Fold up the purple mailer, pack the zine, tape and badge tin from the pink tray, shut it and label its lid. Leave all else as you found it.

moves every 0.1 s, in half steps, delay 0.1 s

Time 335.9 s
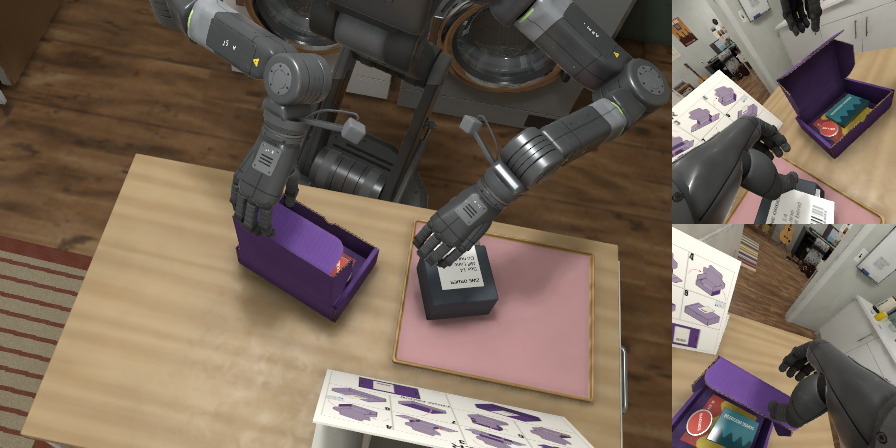C562 R485726372509600498446503416044t515518624i521577625m504577626r487577622l473579609e442691453 L549750376482598507573509568030t515476624i521431625m504431625r488430621l473428609e635723436

R502534501e498492503
R502532501e503492499
R502536504e504502498
R503532502
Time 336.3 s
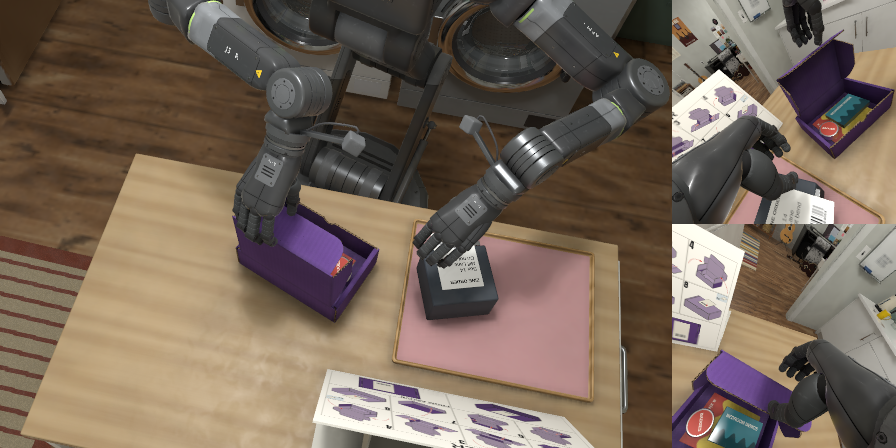C562 R486733371509600498446503416044t515518624i521577625m504577626r487577622l473579609e442689453 L549750376482598507573509568030t515476624i521431625m504431625r488430621l473428609e635723436

R502536504
R502536504501502498500
R505532511511502491500
R510526517522500486500
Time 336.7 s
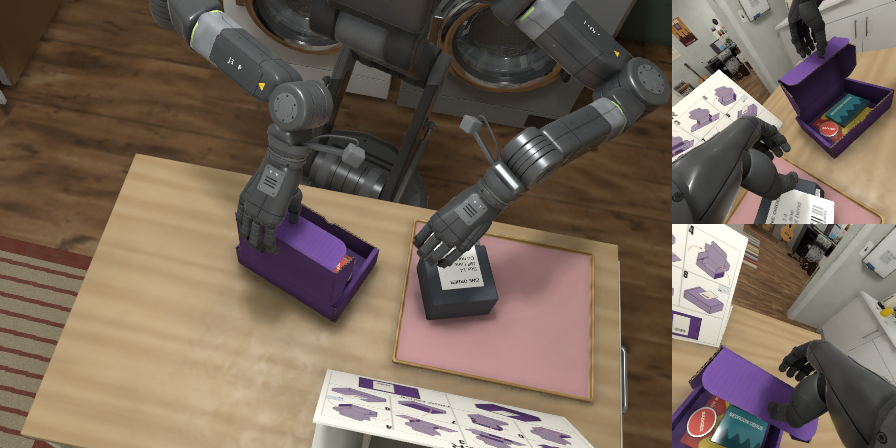C562 R486740372510600499446504416045t514517624i521577625m504577626r487577622l473579609e442692453 L549750376482598507573509568030t515476624i521431625m504431625r488430621l473428609e635723436

R513522523521500487500
R517522528
R520522535492500504500
R522524539477500516500
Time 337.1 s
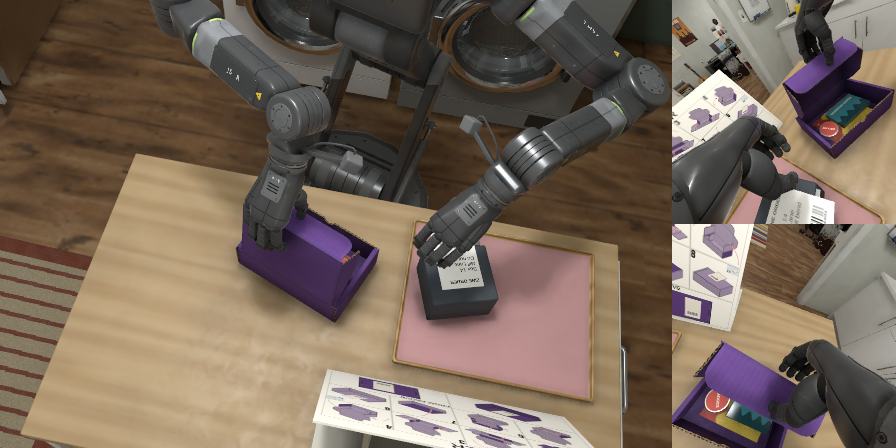C562 R490745376516598510446517417044t515517624i521577625m504577626r487577622l473579609e443695453 L549750376482598507573509568030t515476624i521431625m504431625r488430621l473428609e635723436

R523522540469500520500
R525524541466500521500
R523526540466500521500
R521530536465500522500e509530497
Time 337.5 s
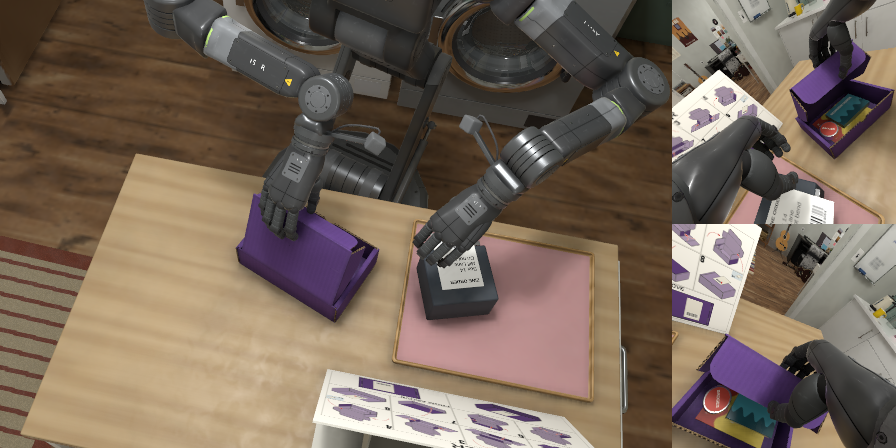C562 R494750383503599489446492416045t515517624i521577625m504577626r487577622l473579609e440697454 L549750376482598507573509568030t515476624i521431625m504431625r488430621l473428609e635723436

R521534534468500522500i499499500e514550497
R519538532468500522500m500499499e521562497
R517536531466500521500m500498499e527564499
R517536528466500521500i500499500e528560502
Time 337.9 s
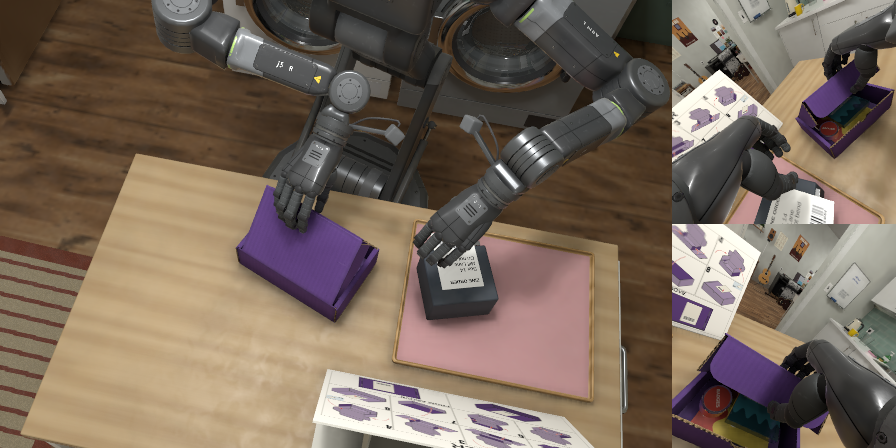C562 R498756389488594467449466421045t515517624i521577625m504577625r487577622l473579609e442706454 L549750376482598507573509568030t515476624i521431625m504431625r488430621l473428609e635723436

R511522520479500513500e521540502
R505510511491500506500
R499500502m500498500
hold
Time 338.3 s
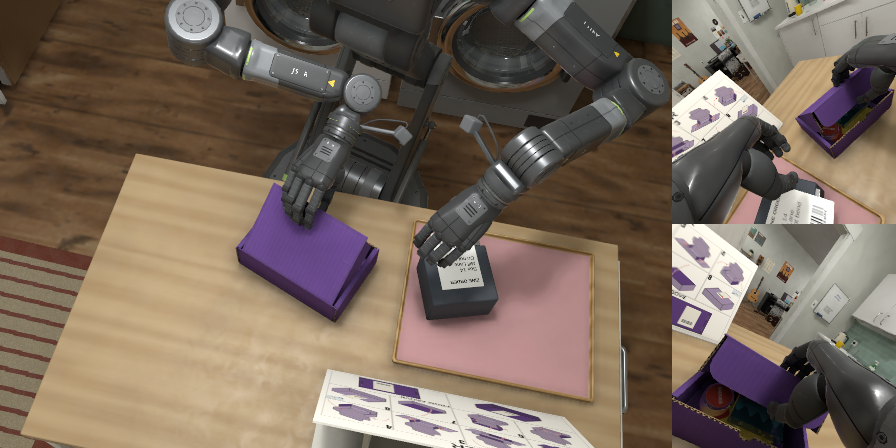C562 R499760392482588456452453426045t515517624i521577625m504577625r487577622l473579609e446714454 L549750376482598507573509568030t515476624i521431625m504431625r488430621l473428609e635723436

Rt500502500
R501504503496500502500i501499500e504512501
R503514509487498508500e511532505
R507524515482498512500e515550510
R507526515479500513500i500498500m501498500e518554512
